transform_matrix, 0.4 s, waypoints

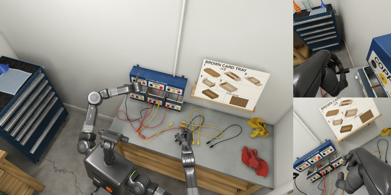R 425 -263 370, 31 85 -42, 94 -35 -1, 9, tips 17 29 106, 18 64 108, 6 43 74, -10 40 66, -22 39 59. L 613 270 235, 43 10 -90, 35 -94 7, 2, tips 18 -34 107, 19 -56 108, 7 -45 62, -10 -43 55, -22 -42 51. Base. Camera -209 -449 1602, 49 33 -81, 55 -83 -1
right matrix: 0.152 0.938 0.312 0.425 0.391 -0.347 0.853 -0.263 0.908 -0.008 -0.419 0.370; gripper: 0.009; thumb: 0.017 0.029 0.106; index: 0.018 0.064 0.108; middle: 0.006 0.043 0.074; ring: -0.010 0.040 0.066; little: -0.022 0.039 0.059
left matrix: 0.830 0.348 0.435 0.613 0.340 -0.935 0.100 0.270 0.441 0.065 -0.895 0.235; gripper: 0.002; thumb: 0.018 -0.034 0.107; index: 0.019 -0.056 0.108; middle: 0.007 -0.045 0.062; ring: -0.010 -0.043 0.055; little: -0.022 -0.042 0.051
base: 0.000 0.000 0.000

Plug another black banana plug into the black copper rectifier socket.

right matrix: 0.144 0.938 0.316 0.424 0.394 -0.347 0.851 -0.262 0.908 0.002 -0.419 0.370; index: 0.018 0.065 0.108; middle: 0.006 0.044 0.074
left matrix: 0.825 0.360 0.435 0.658 0.350 -0.931 0.106 0.283 0.443 0.065 -0.894 0.225; gripper: 0.000; thumb: 0.020 -0.052 0.096; index: 0.023 -0.041 0.098; ring: -0.010 -0.043 0.056
base: 0.000 0.001 0.000
